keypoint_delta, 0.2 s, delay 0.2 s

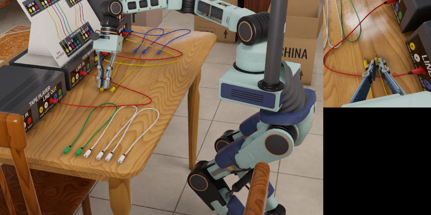R -228 787 1676, -12 91 -41, -96 0 29, 11. Base. Camera 1571, -1 47 88, 100 1 0

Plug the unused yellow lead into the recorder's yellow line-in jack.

R503482499483500504505500500
